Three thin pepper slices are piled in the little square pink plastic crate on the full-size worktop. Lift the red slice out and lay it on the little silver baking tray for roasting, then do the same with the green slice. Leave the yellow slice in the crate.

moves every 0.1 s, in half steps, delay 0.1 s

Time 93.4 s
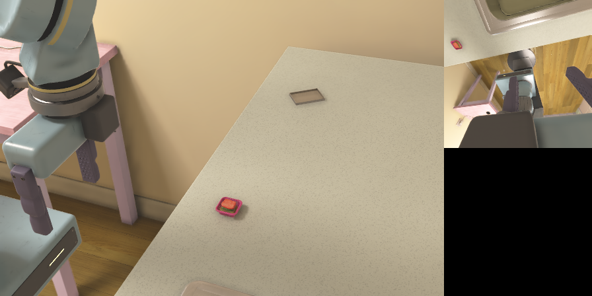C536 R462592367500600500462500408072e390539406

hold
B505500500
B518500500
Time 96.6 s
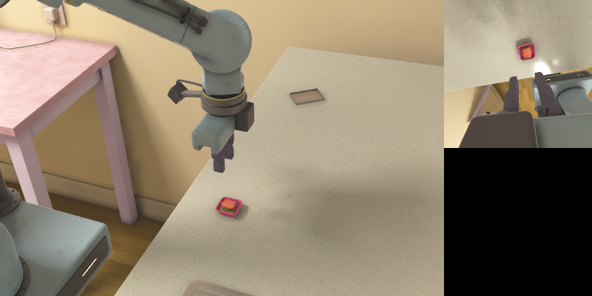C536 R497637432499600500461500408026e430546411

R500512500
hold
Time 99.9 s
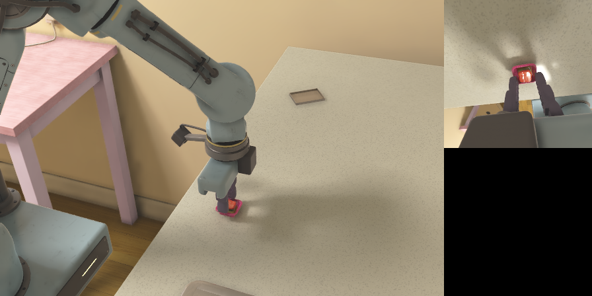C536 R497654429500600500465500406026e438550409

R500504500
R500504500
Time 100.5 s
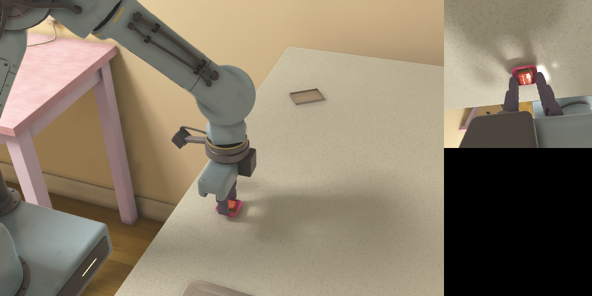C536 R497655429500600500465500406026e439550409

R500500500
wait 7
R500498500500500500490
R500498500500500500490
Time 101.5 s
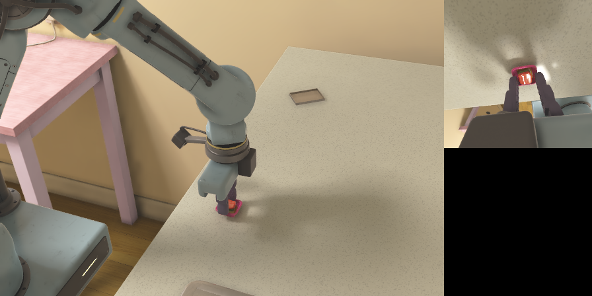C536 R497655429500600500465500406026e439550409

R500500500500500500494
hold
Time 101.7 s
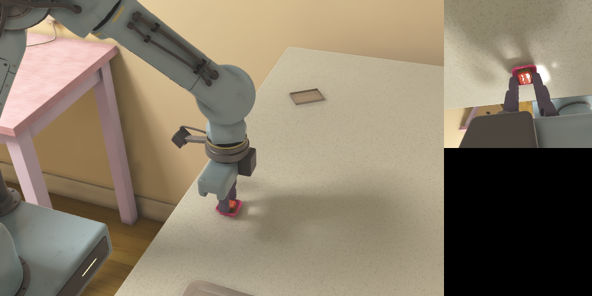C536 R497655429500600500465500406020e439550409

hold
hold
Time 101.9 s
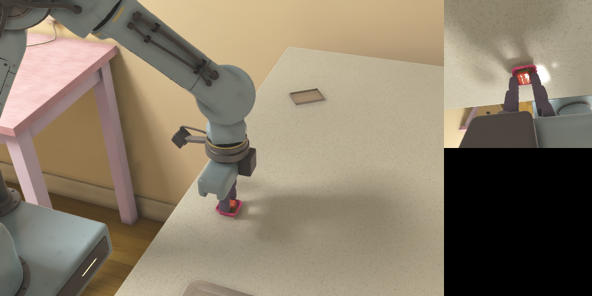C536 R497655429499600500465500406020e439550409

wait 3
R500496500
R500490500
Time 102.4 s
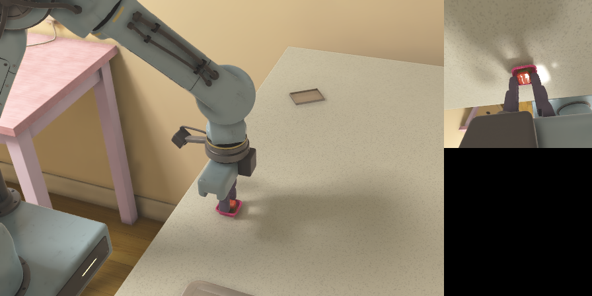C536 R497655429499600500465500406020e439550409

R500482500
R500472500
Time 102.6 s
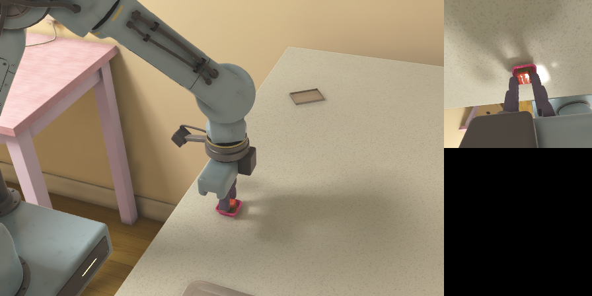C536 R497654429499600500465500406020e438550409

R501456504500504500500
R505446511500510503500
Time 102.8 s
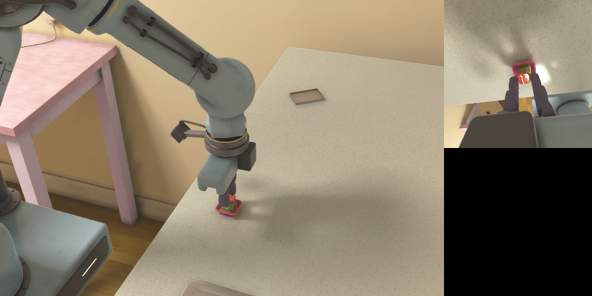C536 R497651429500600500465500406020e437549409

R516442534501518507500
R527446557501526510500
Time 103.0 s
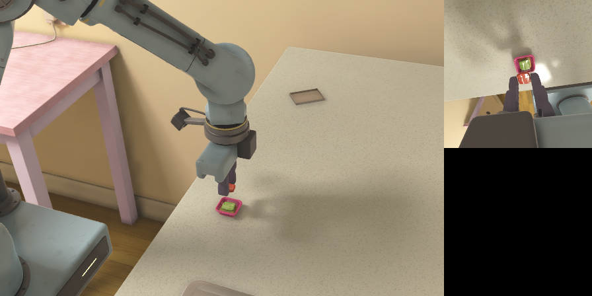C536 R498645430499600500462500408020e434548410

R535460577501534513500
R539476587502538514500
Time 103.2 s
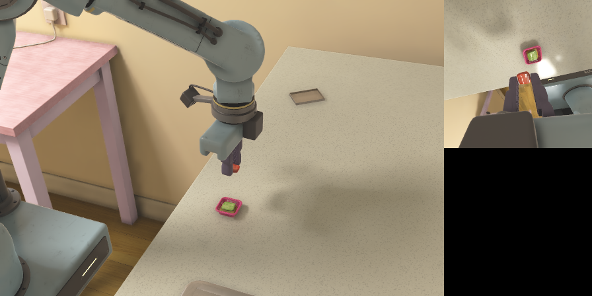C536 R500639436495600501453498412020e435548412

R540490592507540516500
R542496590508542514500
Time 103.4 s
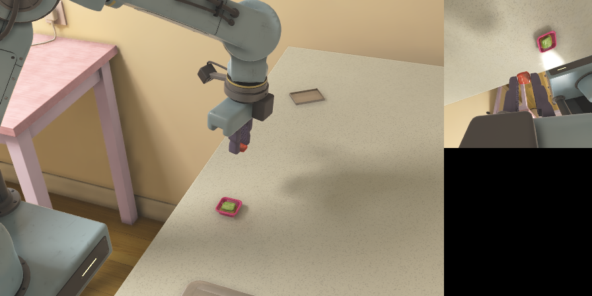C536 R505636445490599502441496419020e441551416

R543500589508542514500
R540504589508542514500
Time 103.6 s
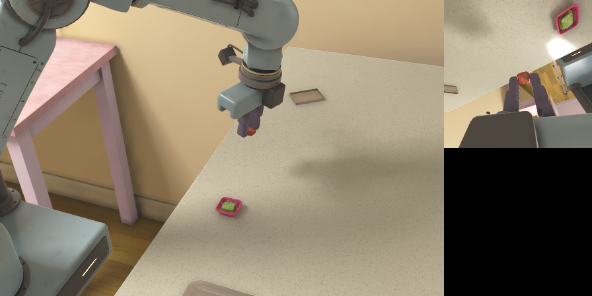C536 R509635455485599507429494430020e447556420

R539506587510544513500
R540506586511546512500
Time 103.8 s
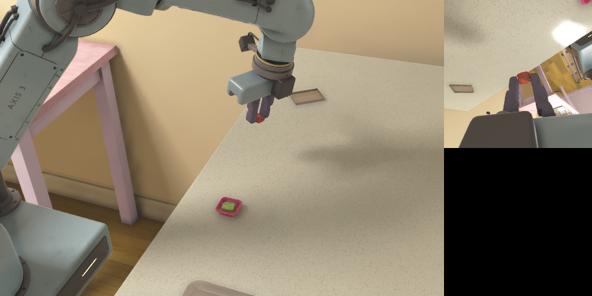C536 R513635465481597512419492441020e453561425

R542508584512544510500
R542510587514542509500
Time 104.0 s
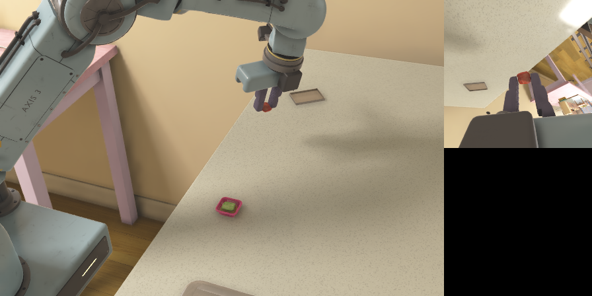C536 R518636474479596519411490456020e458566429

R542514587514542509500
R543516586514542506500
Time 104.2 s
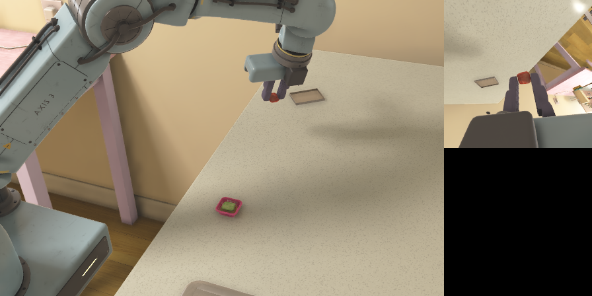C536 R522637483479594527405488470020e462571433

R546524589514538506500
R546528586513534505500
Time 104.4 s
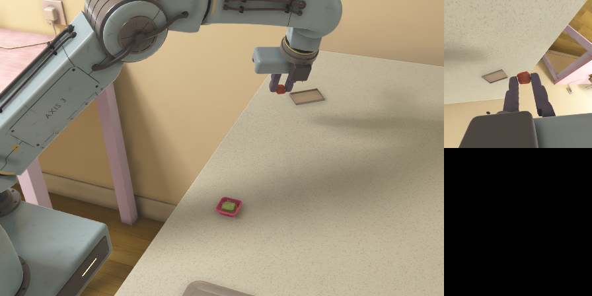C536 R527639493481592534402486485020e465577438

R543540575510526502500
R538546558506516500500
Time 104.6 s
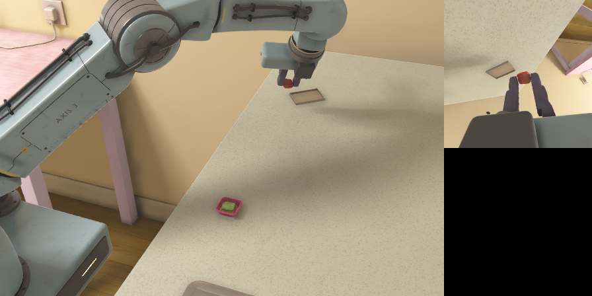C536 R532642502484590540401484497020e469585443

R529540533
R518532516501502499500
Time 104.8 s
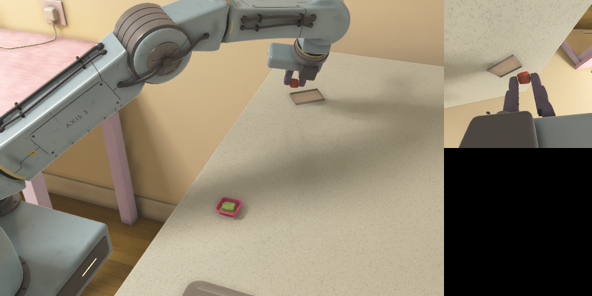C536 R535646509486589543402483503020e472592447

R508516506
R503508503
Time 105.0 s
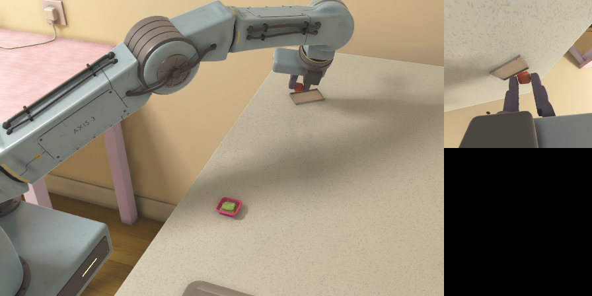C536 R538650511487589544402483504020e474597449

R501506501
hold
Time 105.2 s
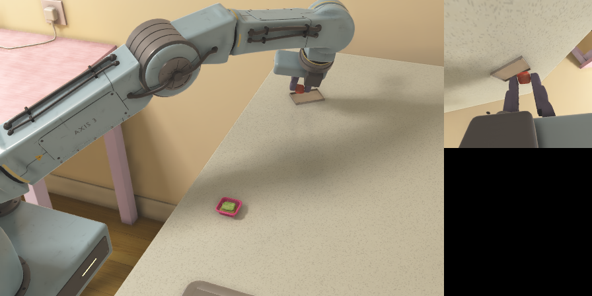C536 R538651511487589544402483504020e474598449

hold
R503500500
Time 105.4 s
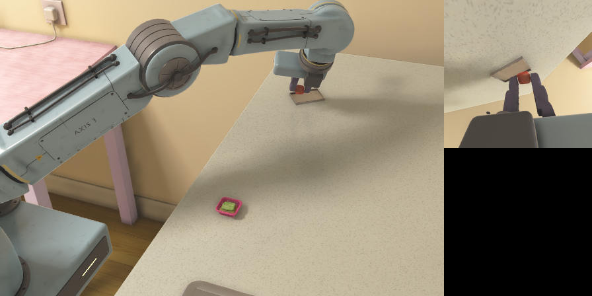C536 R538651511487589544401483504020e474598449

R503502503
R504508504
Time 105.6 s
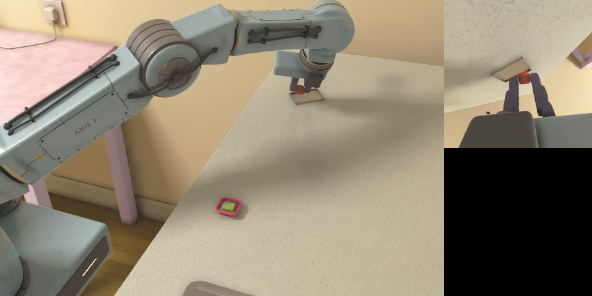C536 R538651511487589544401483504020e474598449

R504508504
R503510503
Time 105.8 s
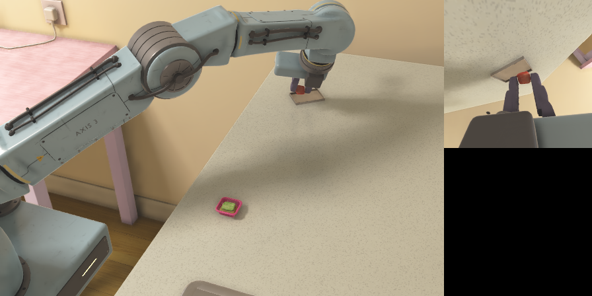C536 R539652512487589544401484504020e474600450

R501512501
R501512501
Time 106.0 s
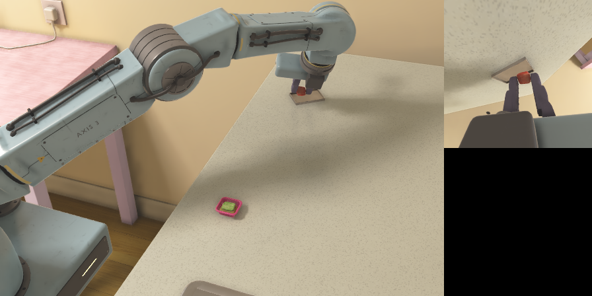C536 R539653512487589544401484504020e475601450

R500512500
R500510500
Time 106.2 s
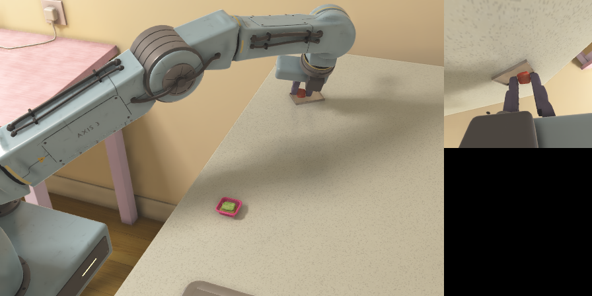C536 R539654512487589544401483504020e475601450

R500508500
R500506500
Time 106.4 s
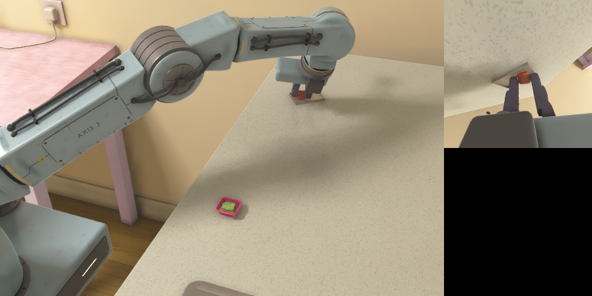C536 R539655512487589544401484504020e475601450

R500504500
R501504499
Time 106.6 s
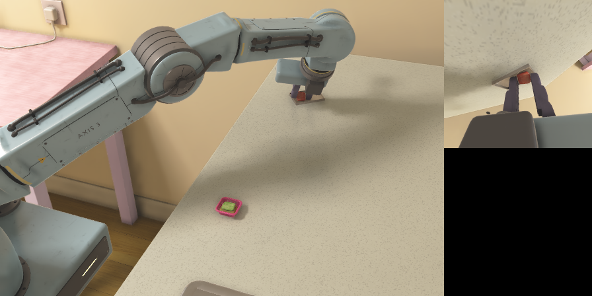C536 R539656513487589544401483504020e475602450

hold
hold
